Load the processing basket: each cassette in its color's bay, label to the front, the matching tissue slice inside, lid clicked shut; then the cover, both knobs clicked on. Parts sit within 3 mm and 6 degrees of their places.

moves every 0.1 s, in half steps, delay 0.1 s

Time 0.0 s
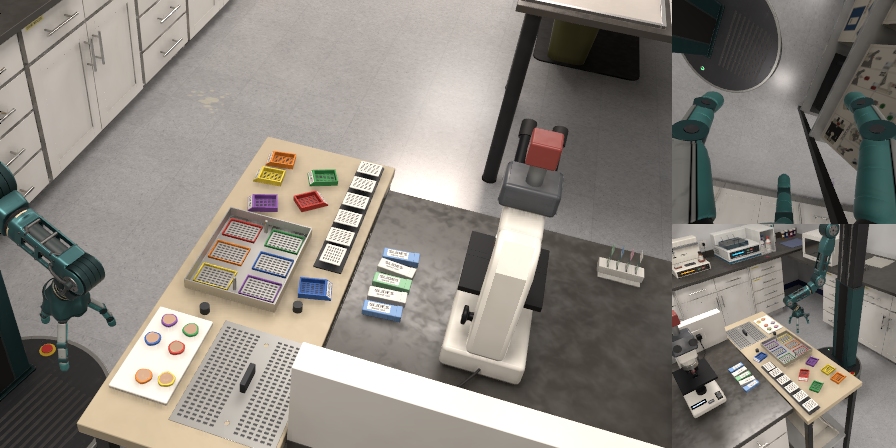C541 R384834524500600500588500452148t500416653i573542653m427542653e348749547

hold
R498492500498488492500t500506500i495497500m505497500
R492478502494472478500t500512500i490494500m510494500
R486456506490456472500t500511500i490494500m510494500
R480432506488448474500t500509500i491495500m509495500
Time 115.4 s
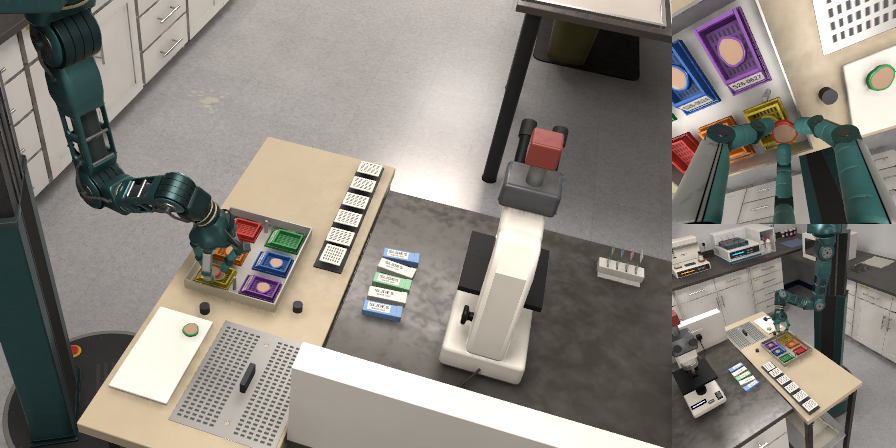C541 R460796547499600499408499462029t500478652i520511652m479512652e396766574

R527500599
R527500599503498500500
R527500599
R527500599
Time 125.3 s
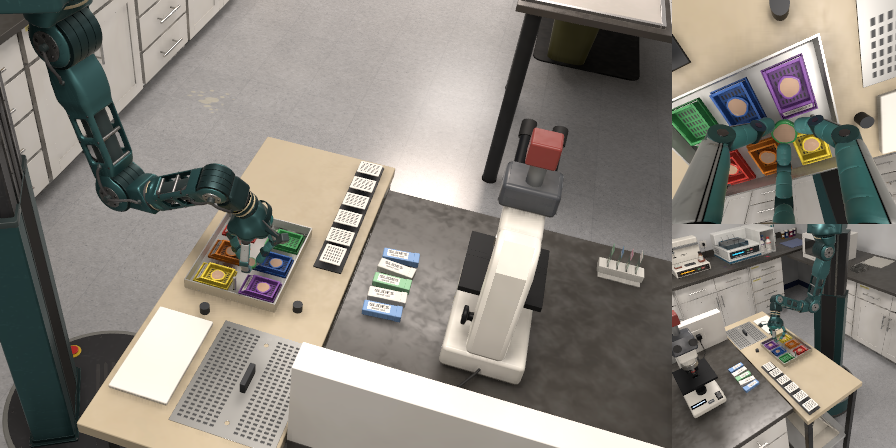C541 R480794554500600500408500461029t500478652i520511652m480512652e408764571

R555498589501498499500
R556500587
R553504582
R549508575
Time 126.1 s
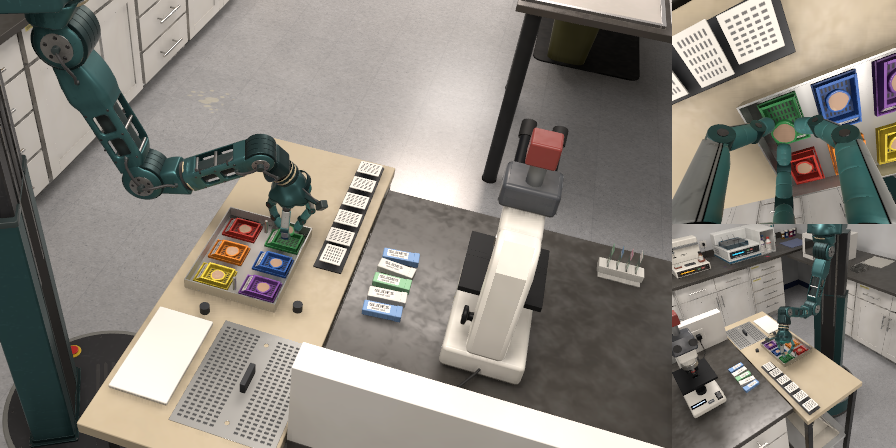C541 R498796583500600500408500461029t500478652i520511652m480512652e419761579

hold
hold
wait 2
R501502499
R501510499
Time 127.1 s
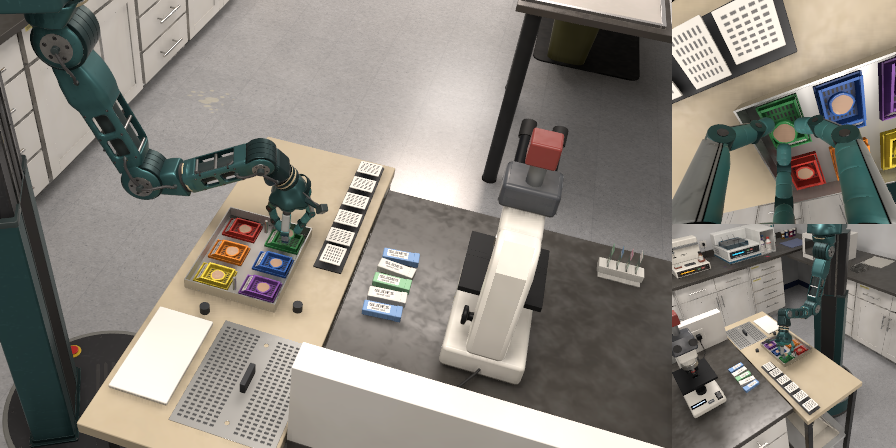C541 R498799582500600500408500460029t500478652i520511652m480512652e419761579

R500508500
hold
R500502500
hold
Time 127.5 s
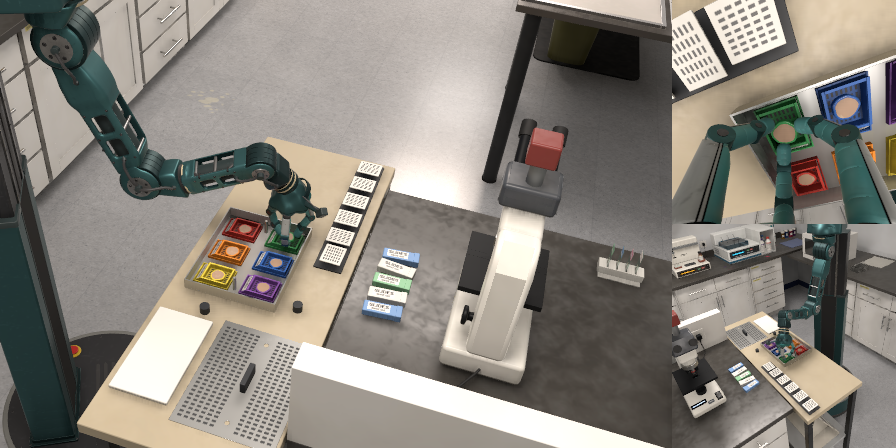C541 R498802582500600500408500460029t500478652i520511652m480512652e418761579

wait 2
Rt500503499i497498499m503498499
R500498500t500501500i499500500m501500500
Rt500499500i501500500m499500500
R500496500t500498500i502501500m499501500
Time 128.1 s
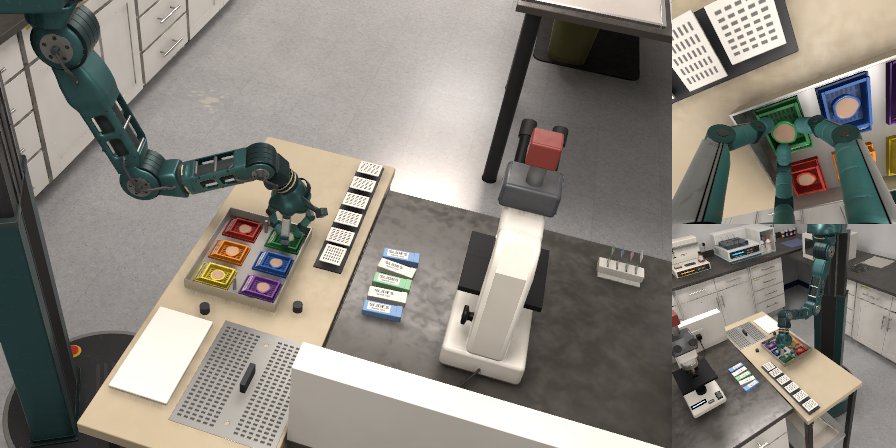C541 R498802582500600500408500460030t500477653i520512652m479512652e418761579

Rt500498500m498501500
Rt500498500i502501500m498501500
R500498500t500497500
hold
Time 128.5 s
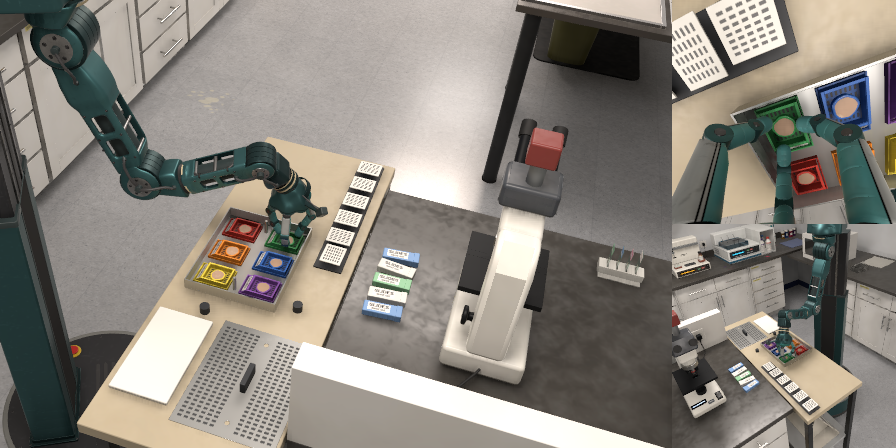C541 R498801582500600500408500460035t500475653i522513652m477513652e418761579

hold
hold
R500492500
R500480500
R500460500
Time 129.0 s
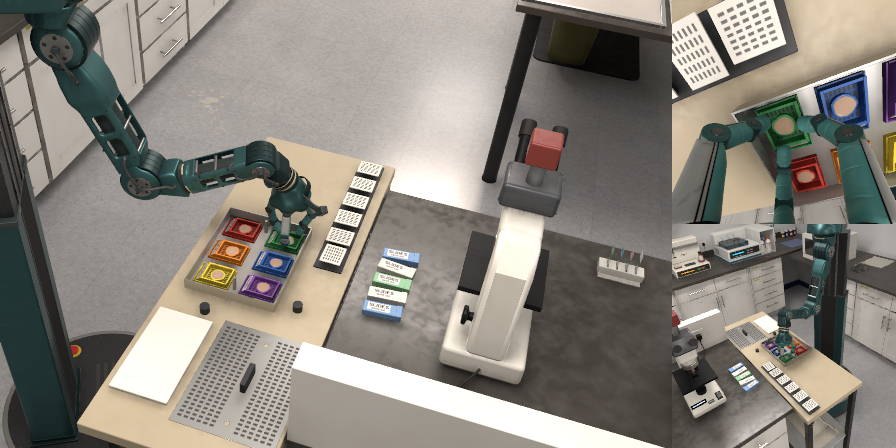C541 R498800582500600500408500460037t500473653i523513652m476514652e419761579

R500448500501500501500
R500456500
R500472500
hold
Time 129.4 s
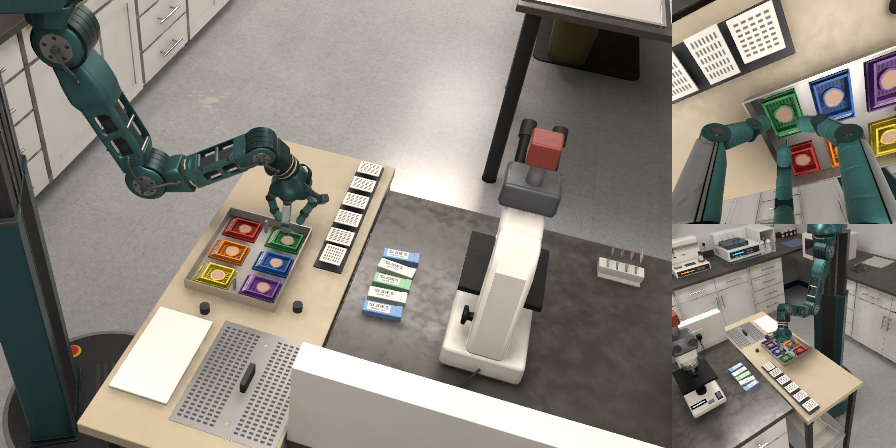C541 R498791582500600500408500460037t500473653i523513652m476514652e421760579

R500496500
hold
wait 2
B500500505
B500500513
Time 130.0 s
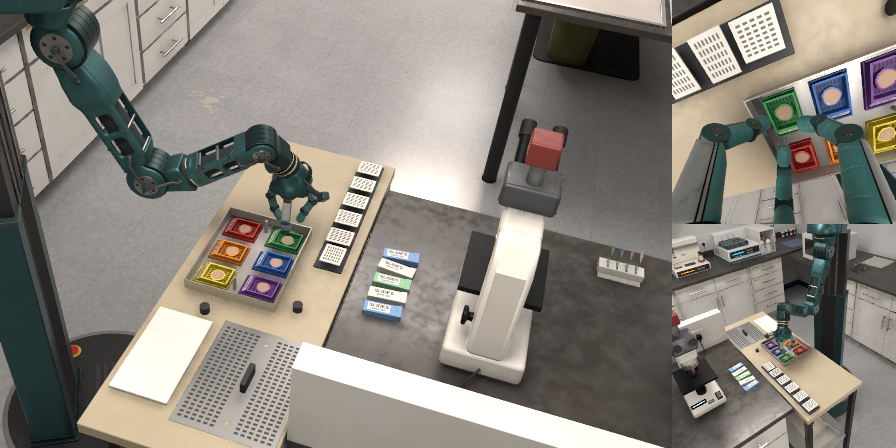C541 R498790582500600500408500460037t500473653i523513652m476514652e422760579

B500500524
R500500503 B500500533
B500500542
R500500503 B500500550
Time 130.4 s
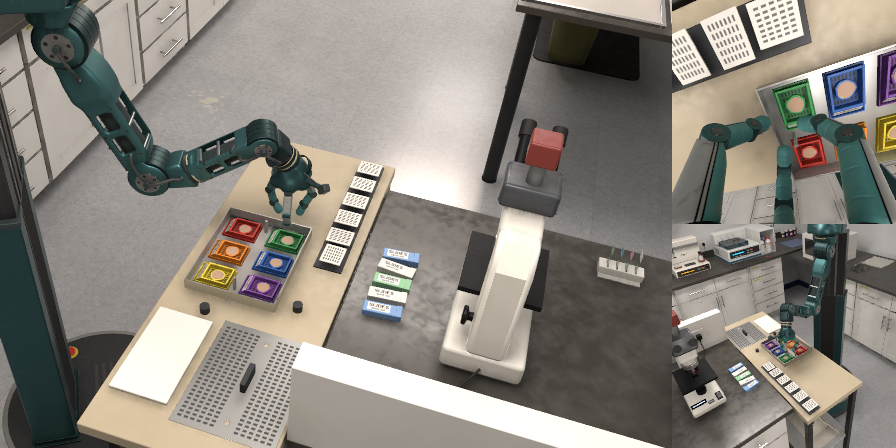C541 R497790590500600501411500454037t500473653i523513652m476514652e422760582

B500500558
B500500565
R498500501 B500500570
B500500574
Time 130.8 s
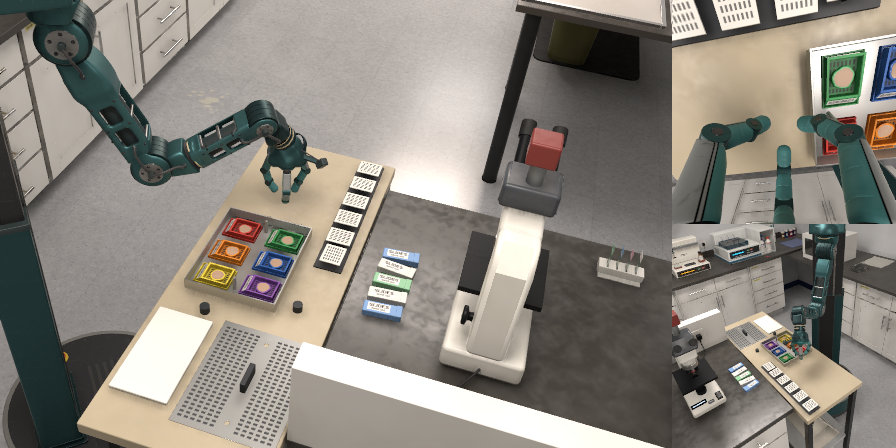C541 R493790612500600500420500440037t500473653i523513652m476514652e420760591

B500500579
B500500582
B500500583
B500500584
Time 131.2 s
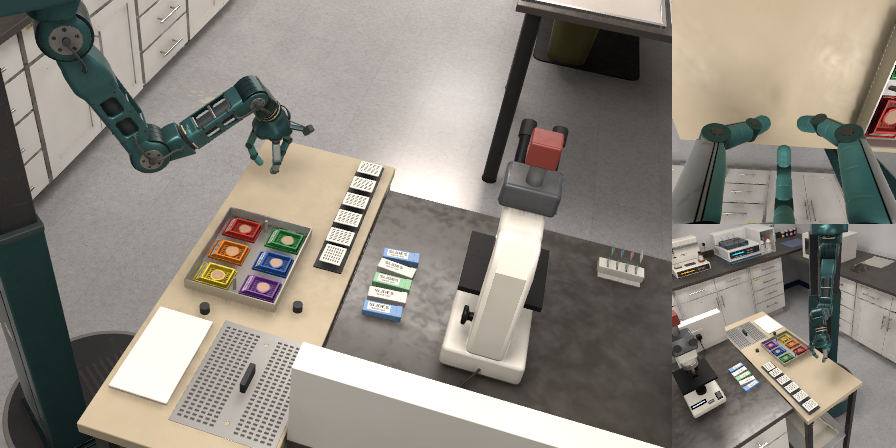C541 R482790639499600500435500424037t500473653i523513652m476514652e415760602

B500500583
B500500581
B500500578
B500500574
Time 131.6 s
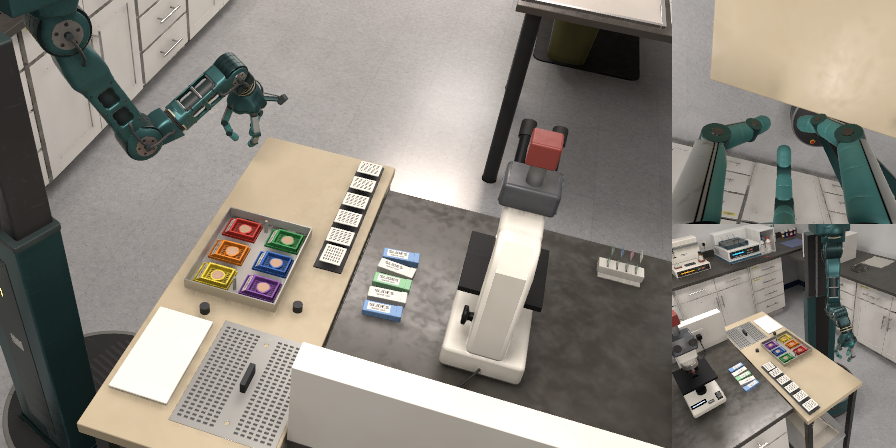C541 R463790665499600500456500410037t500473653i523513652m476514652e408760613

B500500568
B500500562
B500500555
B500500547
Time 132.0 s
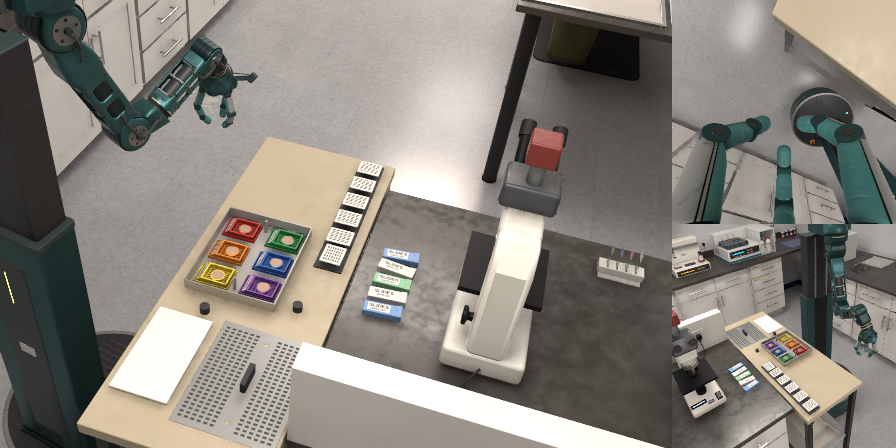C541 R443790682499600500475500403037t500473653i523513652m476514652e399760620

B500500538
B500500529
R502500500 B500500520
B500500511
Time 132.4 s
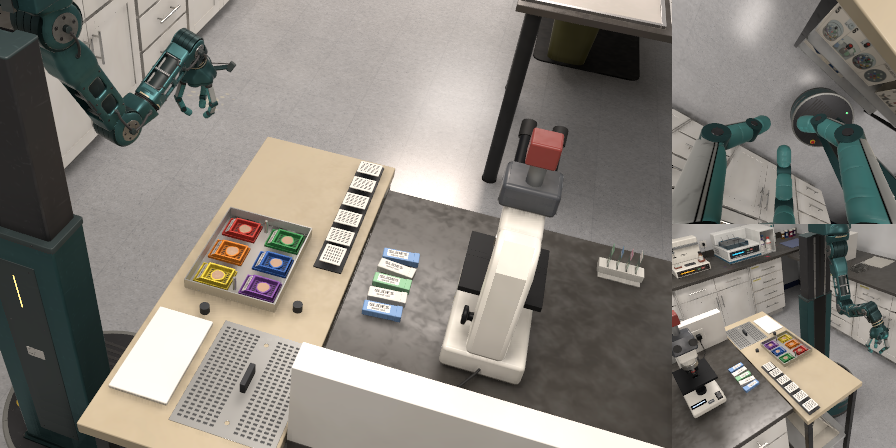C541 R430790690500600500487500401037t500473653i523513652m476514652e394760623

R502498498 B504500503
R502500498 B513500500
B526500499
B539500499
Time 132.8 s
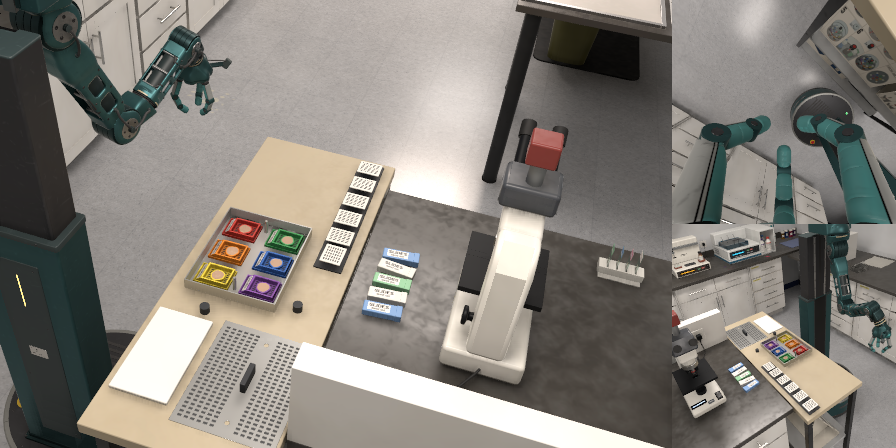C541 R428789693500600500489500401037t500473653i523513652m476514652e394760626

B550500499
R502504509 B557500500
B562500500
B565500500
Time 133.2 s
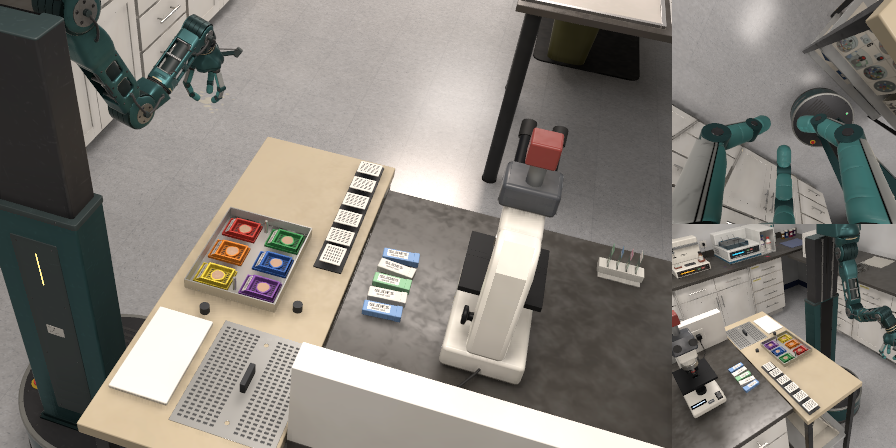C541 R435790712499600500488500401037t500473653i523513652m476514652e400760644

B565500500
B561500500
B555500500
B546500500
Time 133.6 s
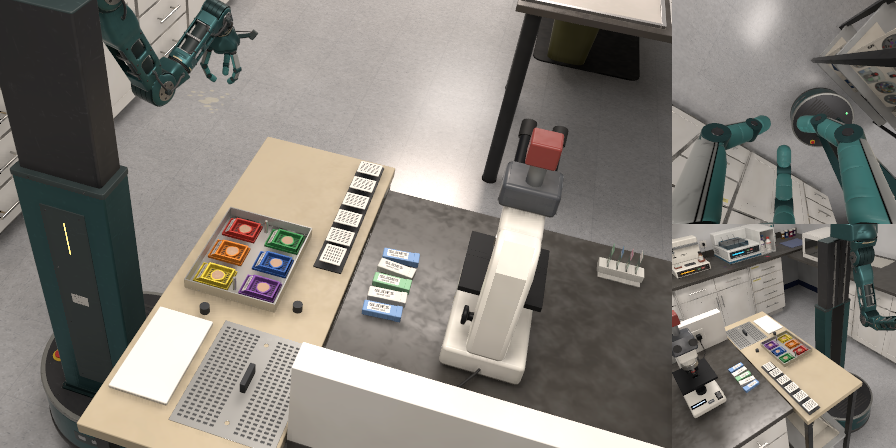C541 R443790738499600500488500401037t500473653i523513652m476514652e408760670

B535500500
B522500500
B510500500
B502500496
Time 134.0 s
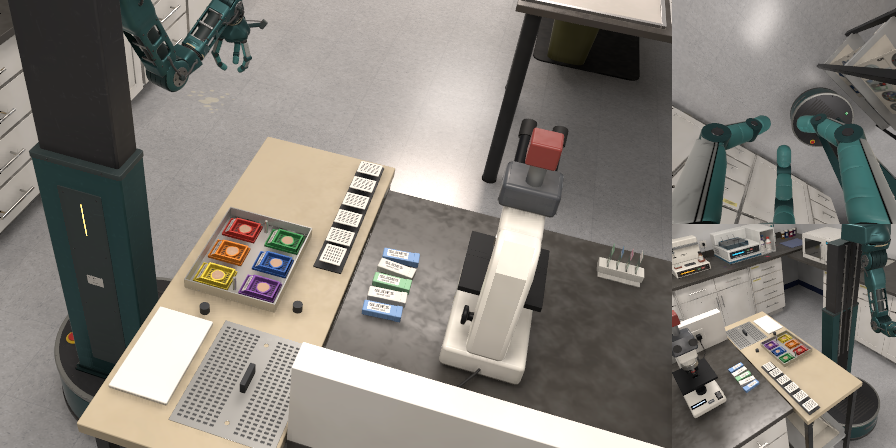C541 R447790754499600499489499401037t500473653i523513652m476514652e412759685

B499500487
B499500476
B500500466
R504502503 B500500458
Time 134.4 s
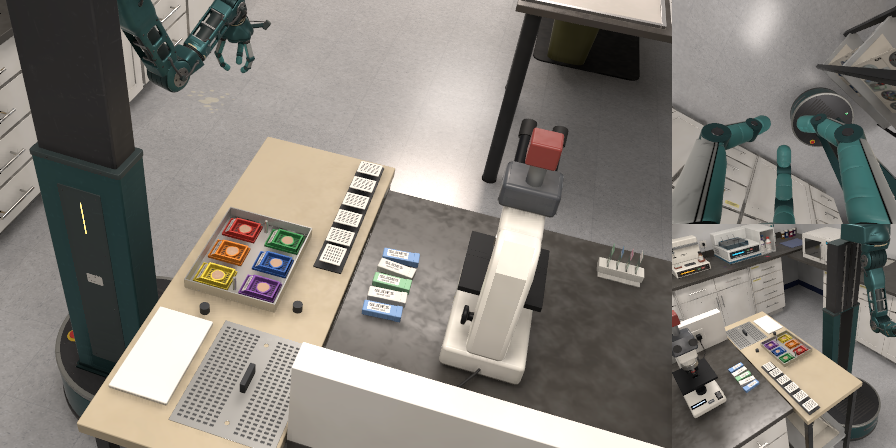C541 R451790751500600500485500401037t500473653i523513652m476514652e414760685

B500500449
B500500442
R500498496 B500500436
B500500430
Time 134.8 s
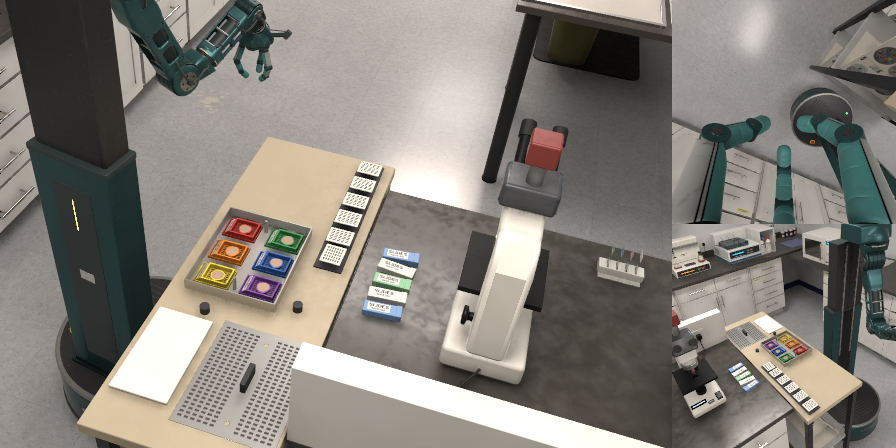C541 R467790741499600500471500404037t500473653i523513652m476514652e420760681

R502500500500502500500 B500500424
B500500420
R500500500 B500500418
B500500417
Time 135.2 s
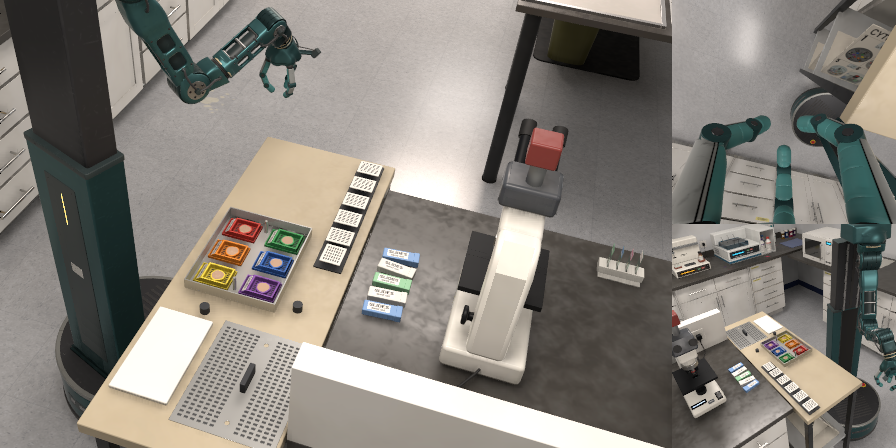C541 R488790721499600500450500413037t500473653i523513652m476514652e429759672

B500500417
B500500417
R500500500 B500500419
B500500422
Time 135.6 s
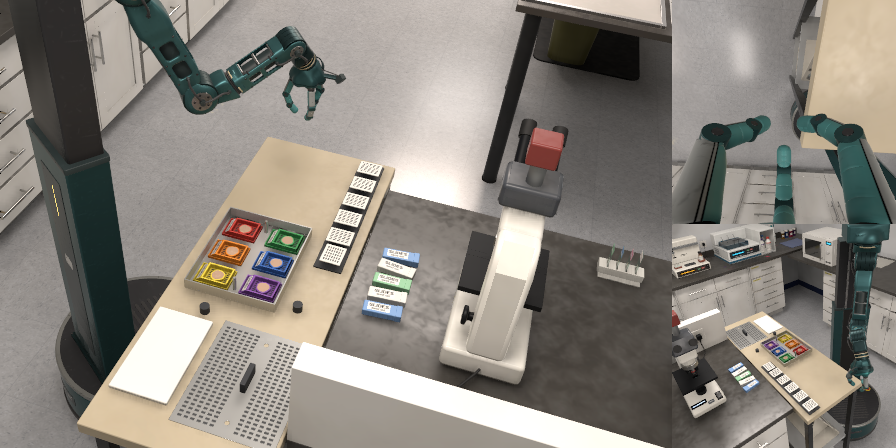C541 R505790694499600500431500428037t500473653i523513652m476514652e436760661

B500500427
B500500432
B500500439
B500500447
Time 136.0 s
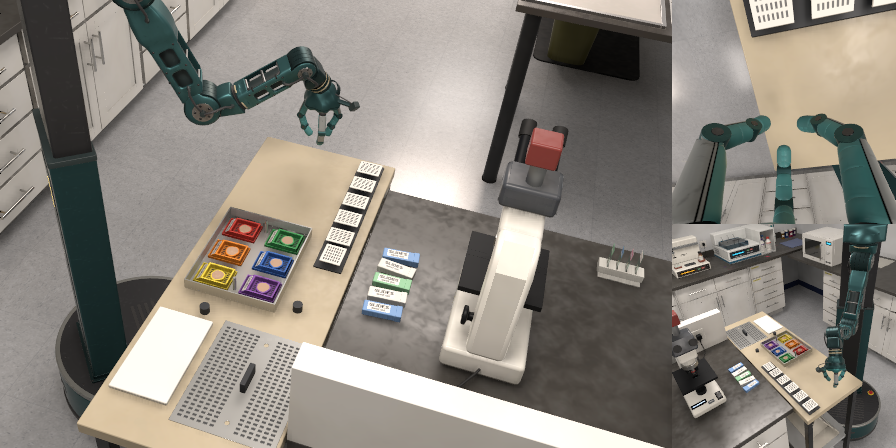C541 R514790667499600500417500445037t500473653i523513652m476514652e440760650

B500500455
R500500503 B500500463
B500500472
B500500482
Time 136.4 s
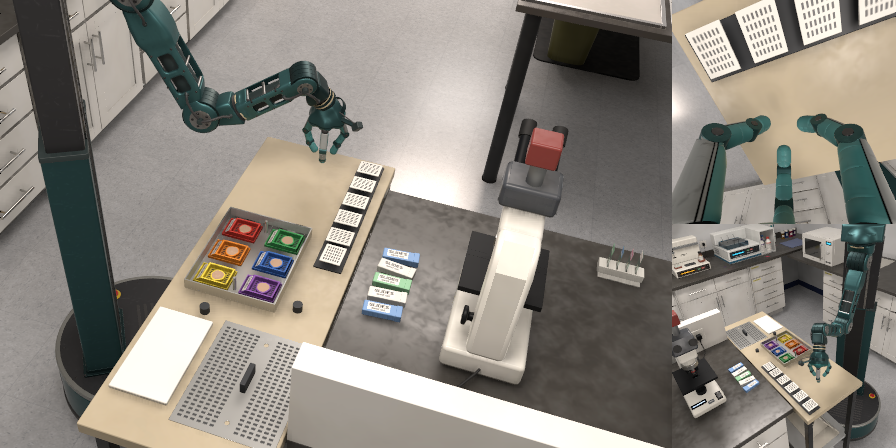C541 R517790649500600501410500457037t500473653i523513652m476514652e441759643

R499500501 B500500492
R500500503500498500500
R500500503
hold
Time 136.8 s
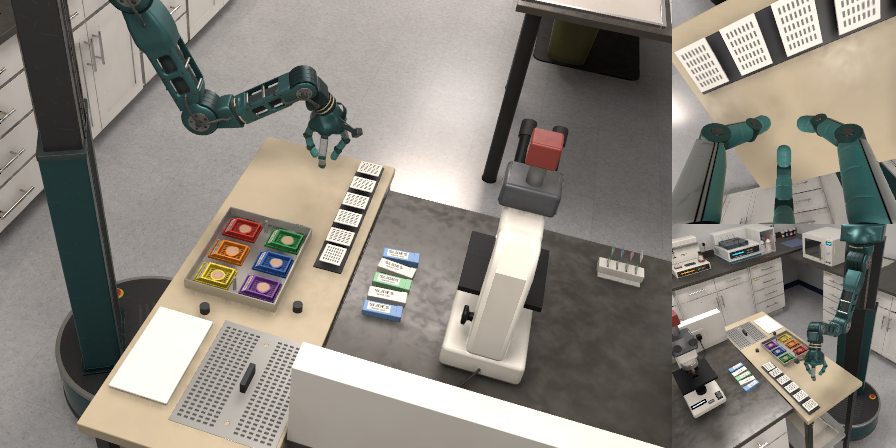C541 R517790645500600501409500459037t500473653i523513652m476514652e441760641

hold
hold
R507500498500498500500t500496499i504502500m497502500
R515500498500494500500t500490499i509505500m492505500
R538500494500486500500t500486500i513507500m488507500
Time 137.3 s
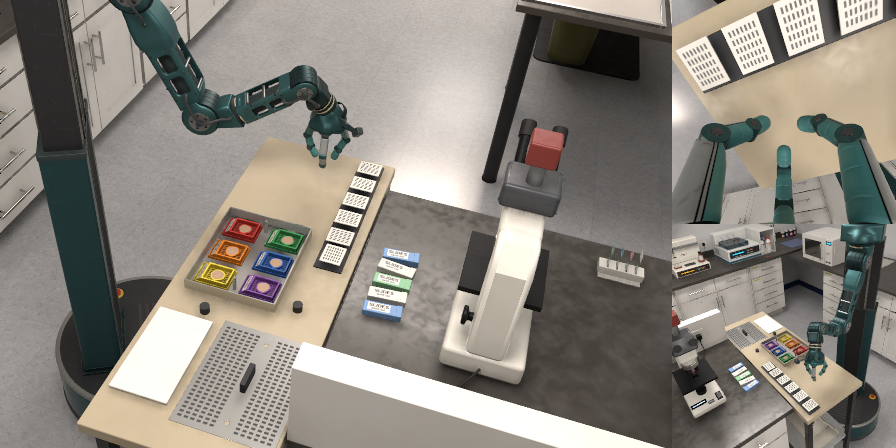C541 R518790646500600501409500459039t500472653i524514652m476514652e442759641

R560500490500478500500m490506500
R577502486500472500500
R584506484500470497500
R580516486500470497500
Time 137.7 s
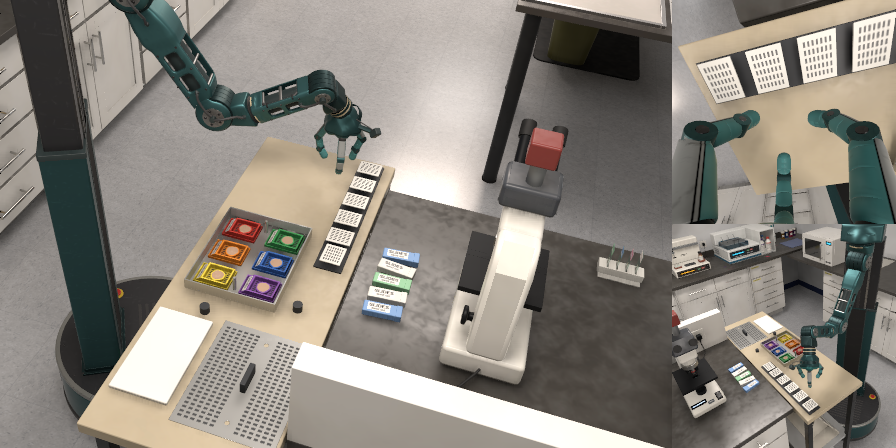C541 R529790644499600500416499446066t500459653i536521652m464521652e452754639

R567526488500474497500
R545524492500482497500
R525518496
R510508498501496499500
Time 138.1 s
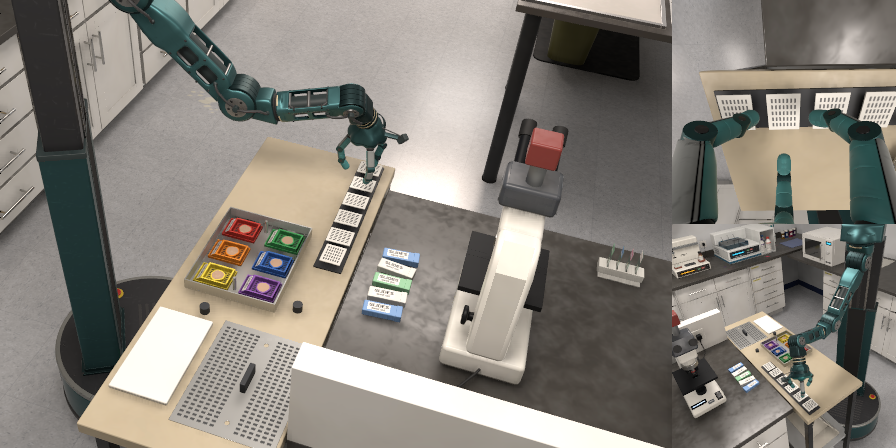C541 R543795641500600500428500431068t500458653i536521652m463521652e465744636

R503502500500498500500
R500500500
hold
hold
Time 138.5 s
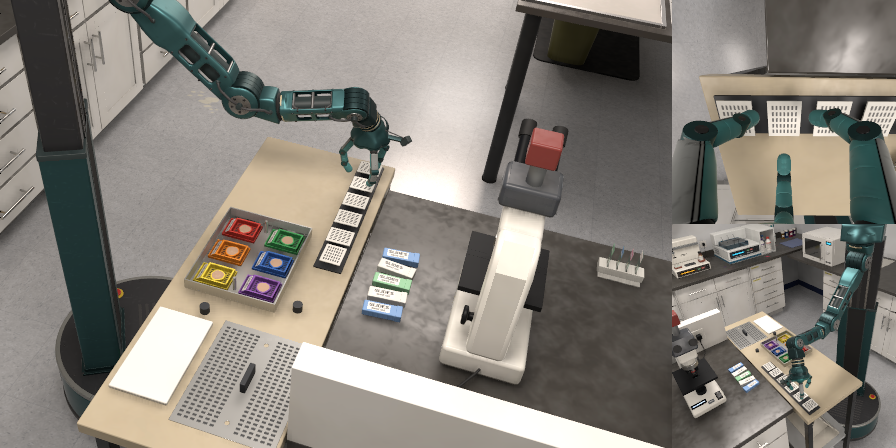C541 R544796641500600500429500430068t500458653i536521652m463521652e467742636

hold
R500502500
R500512500
R497524500
R497536500500502500500
R500542500
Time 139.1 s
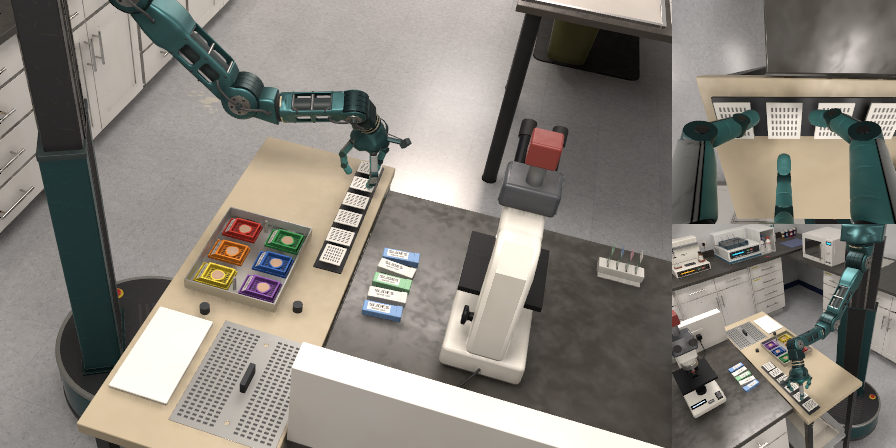C541 R544798641500600500429500430068t500458653i536521652m463521652e466743636

R500534500
R500520500
hold
hold
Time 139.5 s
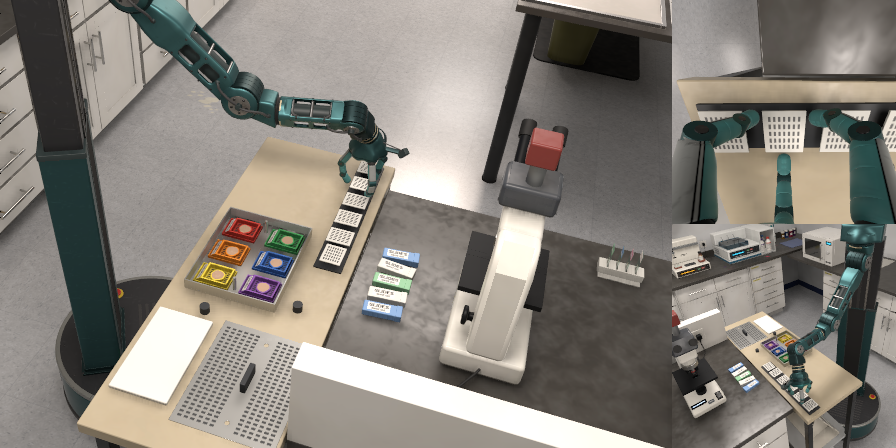C541 R544805641500600500428500431068t500458653i536521652m463521652e466743636

hold
Rt500505500i496498500m504498500
hold
Rt500505500i496498500m504498500
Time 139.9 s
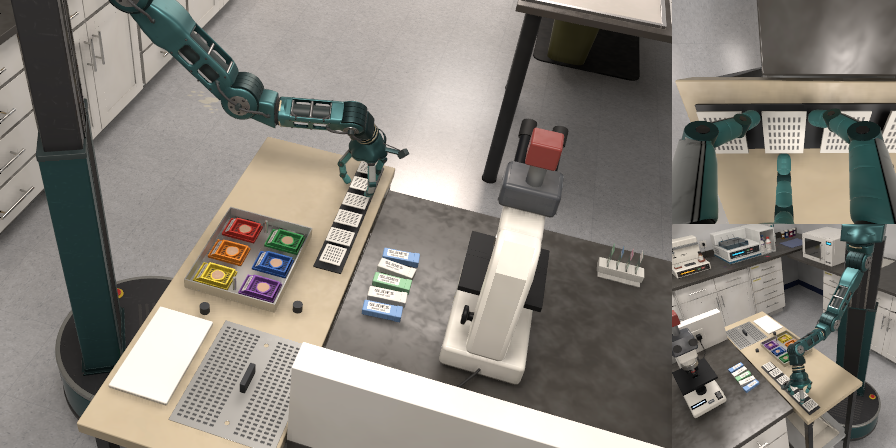C541 R544805641500600500428500431063t500461653i535520652m465520652e466743636

Rt500505500i496498500m504498500
Rt500505500i496498500m504498500
Rt500502500i498499500m502499500
Rt500503499i496498499m503498499
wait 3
R497488497
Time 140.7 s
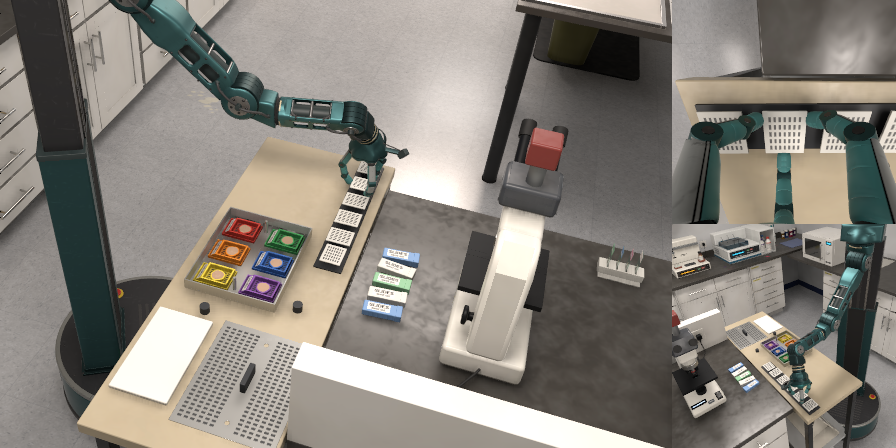C541 R544805641500600500428500431057t500464653i533519653m468518652e466743636

R493474493
R480462477
R467460456
R450470436
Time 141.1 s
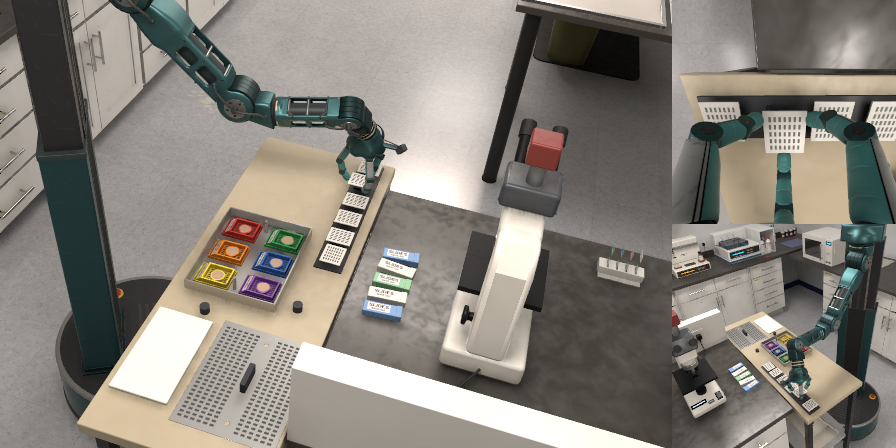C541 R542799638500600500428500431057t500464653i533519653m468518652e464745635

R441488425
R436498418
R436500418
R436502418
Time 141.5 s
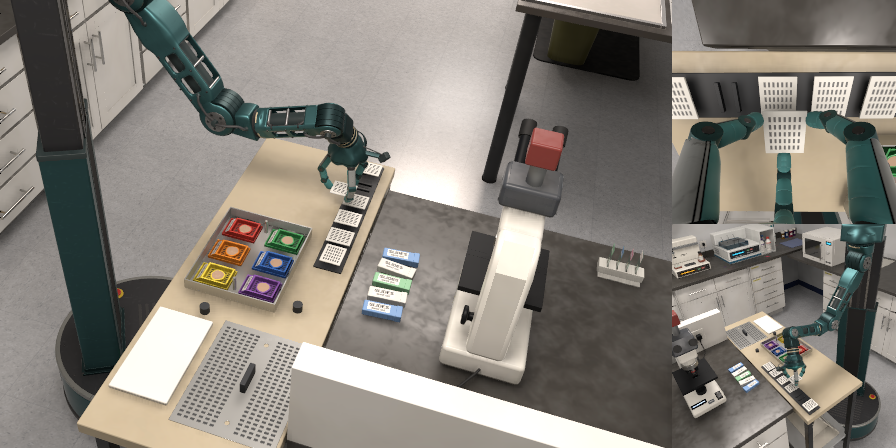C541 R529797622501600500428500431057t500464653i533519653m468518652e455751629

R435502420
R435500420
R436500418
R436500418500502500500
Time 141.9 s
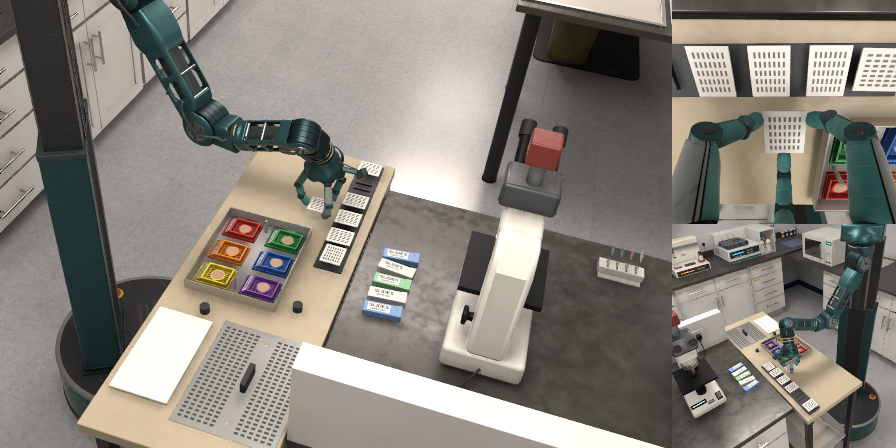C541 R515797605501600500428501431057t500464653i533519653m468518652e446755623

R436500418
R439500424
R447500433
R462502452
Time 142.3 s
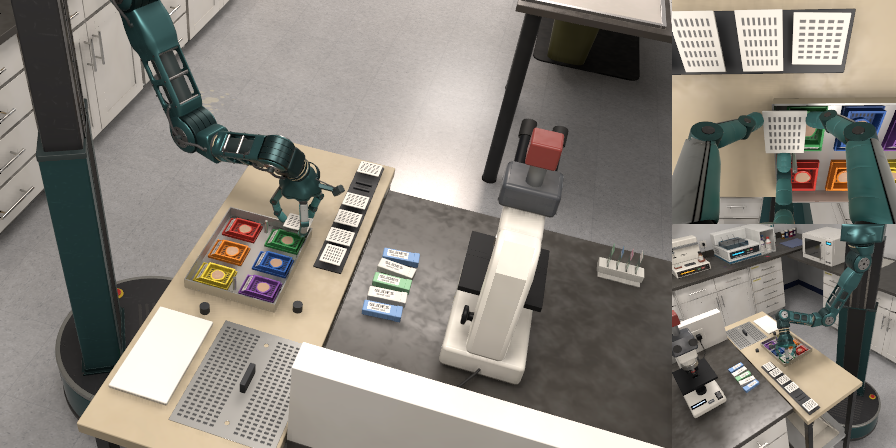C541 R502797588501600500427501431057t500464653i533519653m468518652e440756617

R479500473
R491500489
hold
R500500500
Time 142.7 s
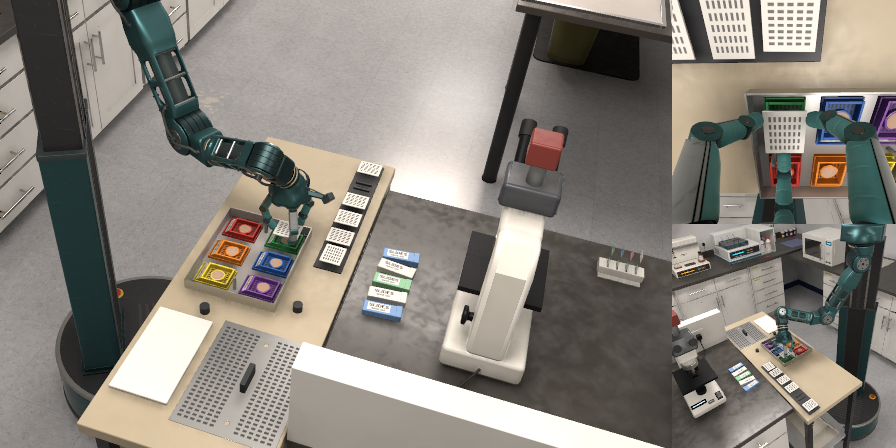C541 R498797583501600500427501431057t500464653i533519653m468518652e438756614

hold
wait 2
R501502499
R501510499500500503500
R500520500500502503500
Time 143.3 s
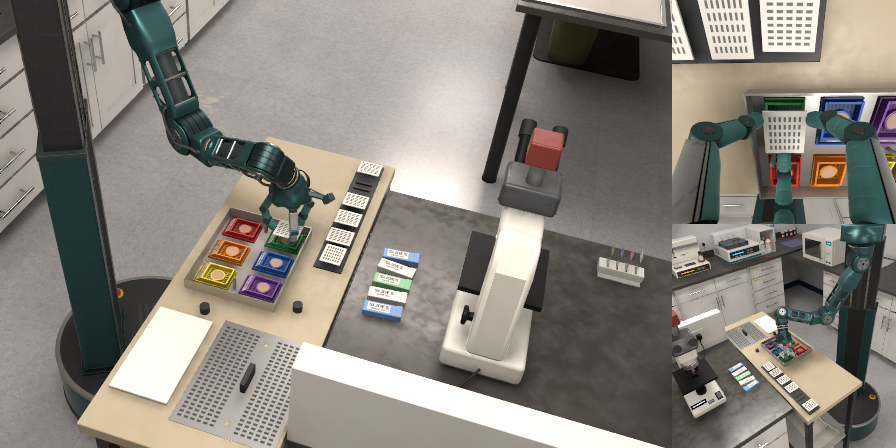C541 R498797582501600500427500431057t500464653i533519653m468518652e438756614

R501524501
R501522501
R500516500
R500510500
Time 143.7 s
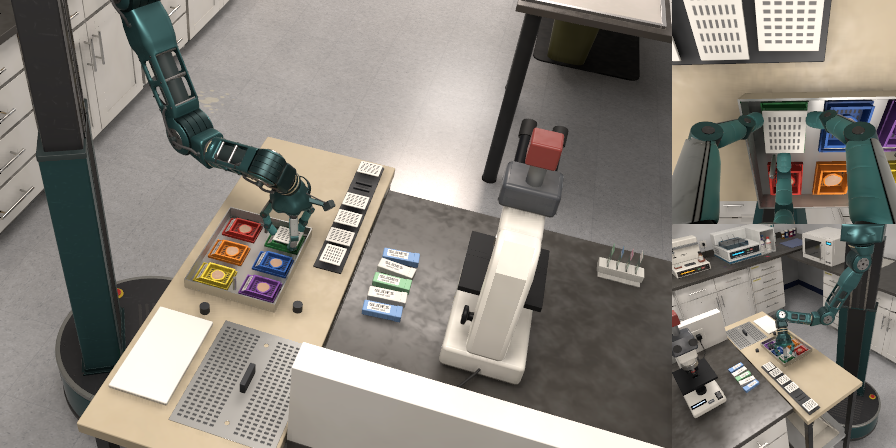C541 R498802582499600500427500432057t500464653i533519653m468518652e438756614

hold
R499502501
hold
R500502500
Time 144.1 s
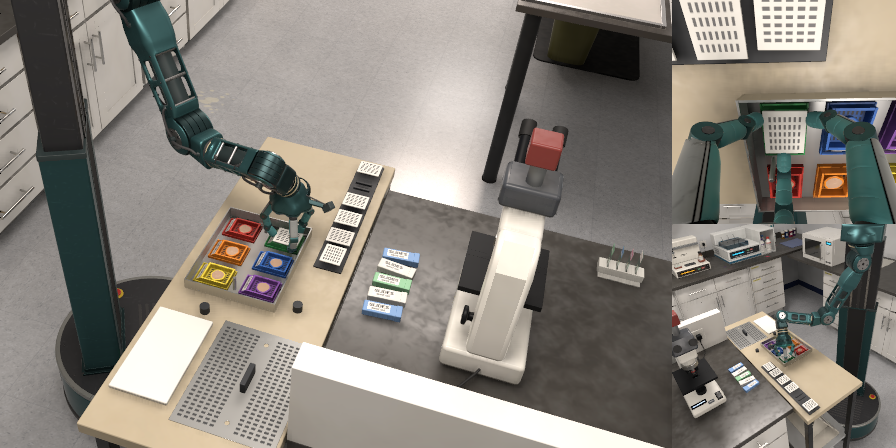C541 R498803582499600500427500432057t500464653i533519653m468518652e438756614

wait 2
Rt500502499i497498499m502500500
Rt500501500i499499500m501500500
Rt500499500i501500500m499500500
R500500500t500499500i501501500m499501500
Rt500498500i502501500m498501500
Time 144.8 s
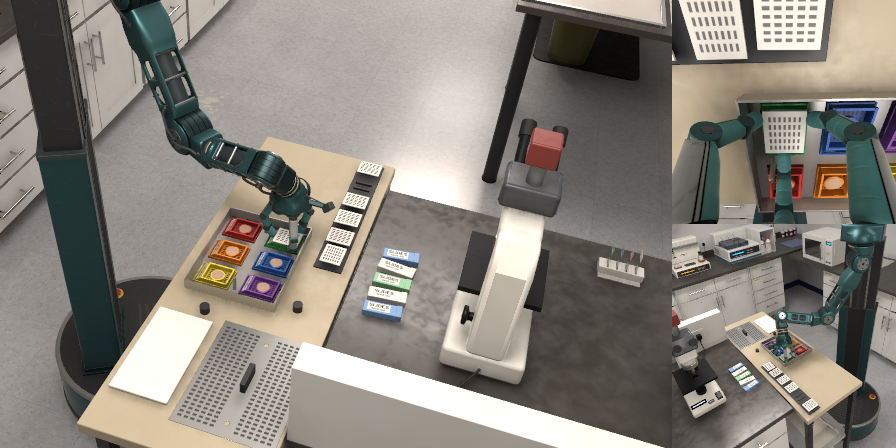C541 R498803582499600500427500432059t500463653i533519653m467519652e438756614

Rt500497500i502501500m498501500
Rt500497500i503502500m497501500
Rt500497500i501501500
hold
hold
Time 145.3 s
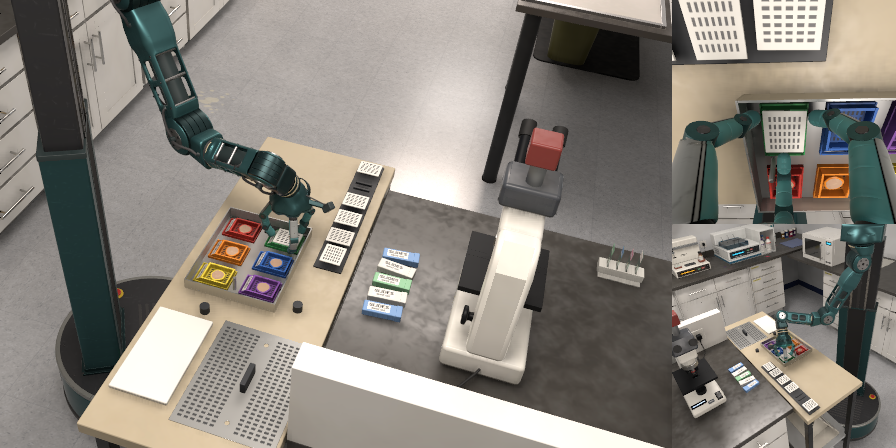C541 R498803582499600500427500432066t500459653i536521653m464521652e438756614

hold
R500496500
R500490500
R500484500
R500482500t500503500i497498500m502499500
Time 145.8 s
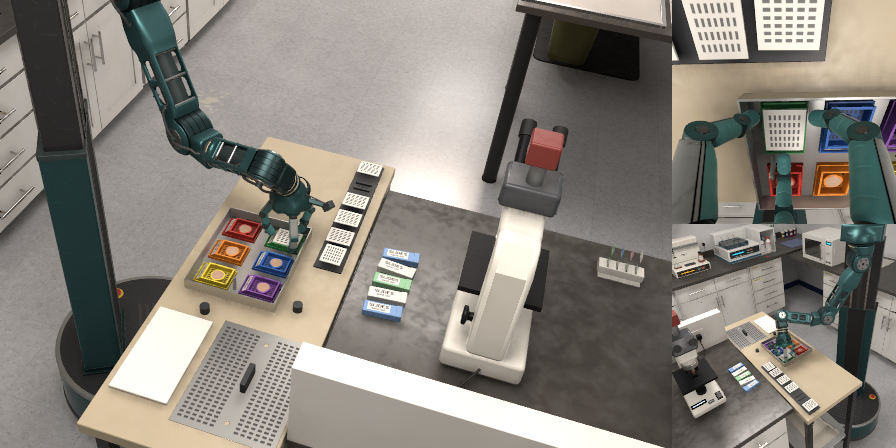C541 R498802582499600500427500432066t500459653i536521653m464521652e438756614

R500486500t500509500i492496500m507496500
R500492500t500512500i489494500m510494500
R500496500t500503499i496498499m503498499
Rt500511496i486492495m514492495
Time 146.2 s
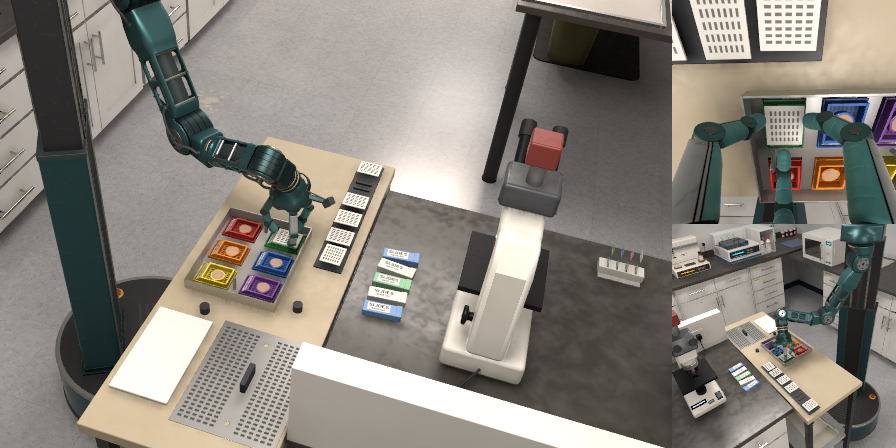C541 R498799582499600500427500432048t500469653i528516653m471517652e438756614

Rt500503500i497498500m503498500
Rt500506499i493496498m507496498
Rt500497502i503502502m497502502
R499504499t500498501m498501502
R499510499t500500501i501501502m499501502
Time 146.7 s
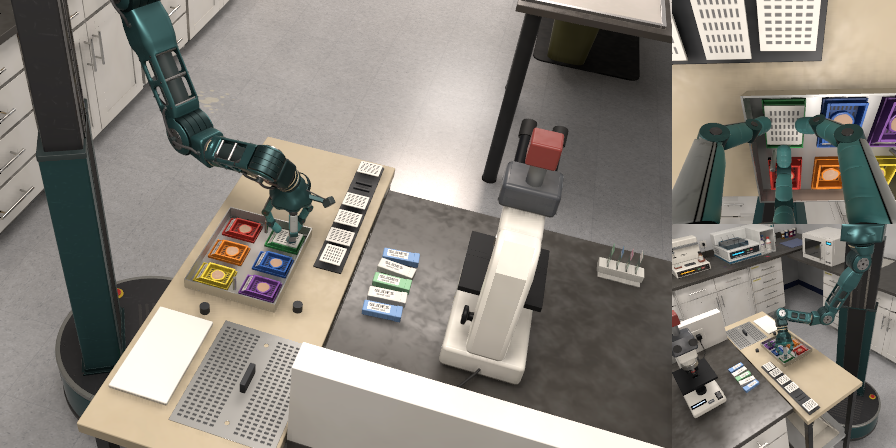C541 R498799582499600500427500432034t500474651i521512651m478513650e438756614

R497516500t500504501i497498501m503498501
R499518501t500505500
R499520501t500505500i495497500m504497500
R499526501t500506500i495497500m505497500
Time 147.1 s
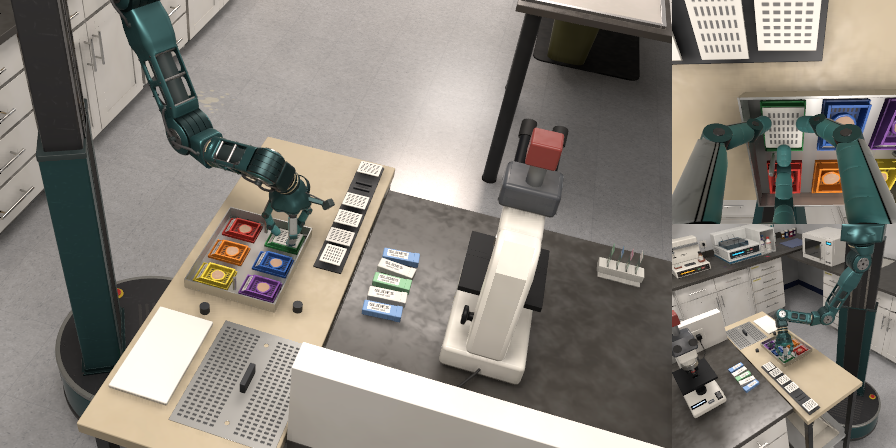C541 R498801582500600500427500432035t500474653i522513653m477513653e438756614

R499530501t500506500
R500532500t500506500i495497500
Rt500507499i495497499
Rt500507499i495497500m505497500
